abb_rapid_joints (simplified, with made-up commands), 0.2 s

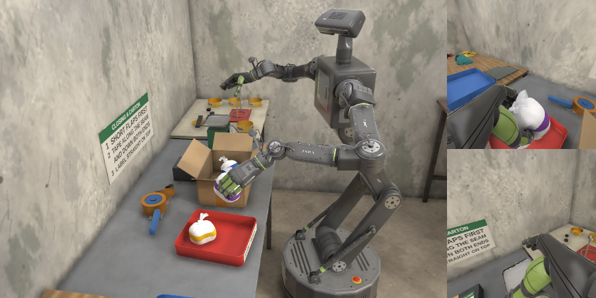R joints 37 65 -30 136 23 -87 120, 496 -301 361, 68 30 -67, 51 -85 13, 96, tips 15 -14 122, 21 108 124, 4 108 124, -12 108 121, -28 106 101. L joints 21 73 -27 107 34 -47 95, 547 411 240, 49 -35 -80, -71 -69 -13, 52, tips 14 -8 124, 21 -76 125, 4 -75 126, -12 -76 122, -28 -70 109. Torso joints 471. Base. Camera 569 1551 959, -1 -89 -45, -100 4 -5
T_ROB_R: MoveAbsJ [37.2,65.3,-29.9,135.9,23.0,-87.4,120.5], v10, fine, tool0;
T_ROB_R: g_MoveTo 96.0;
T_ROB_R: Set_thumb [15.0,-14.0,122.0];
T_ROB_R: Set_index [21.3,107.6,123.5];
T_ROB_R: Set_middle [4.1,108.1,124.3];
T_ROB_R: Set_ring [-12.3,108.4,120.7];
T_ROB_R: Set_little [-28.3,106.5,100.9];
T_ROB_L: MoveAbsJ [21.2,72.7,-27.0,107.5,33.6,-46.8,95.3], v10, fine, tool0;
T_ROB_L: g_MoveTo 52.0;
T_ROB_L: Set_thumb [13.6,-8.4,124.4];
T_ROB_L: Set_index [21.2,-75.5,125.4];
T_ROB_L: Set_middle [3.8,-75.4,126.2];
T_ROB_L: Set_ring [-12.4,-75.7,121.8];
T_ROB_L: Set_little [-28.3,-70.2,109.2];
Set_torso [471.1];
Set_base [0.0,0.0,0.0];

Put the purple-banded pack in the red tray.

T_ROB_R: MoveAbsJ [37.2,65.3,-30.0,135.8,23.0,-87.3,120.4], v10, fine, tool0;
T_ROB_R: Set_thumb [15.1,-13.9,122.1];
T_ROB_R: Set_index [21.2,107.7,123.5];
T_ROB_R: Set_middle [3.6,108.9,124.5];
T_ROB_R: Set_ring [-12.2,108.2,120.7];
T_ROB_R: Set_little [-28.2,106.5,101.0];
T_ROB_L: MoveAbsJ [13.5,72.1,-25.6,104.5,25.8,-42.4,102.1], v300, fine, tool0;
T_ROB_L: g_MoveTo 39.2;
T_ROB_L: Set_thumb [15.6,-17.4,124.4];
T_ROB_L: Set_index [21.1,-70.8,125.1];
T_ROB_L: Set_middle [3.9,-70.9,124.9];
T_ROB_L: Set_ring [-12.3,-74.3,121.6];
T_ROB_L: Set_little [-27.5,-70.7,109.1];
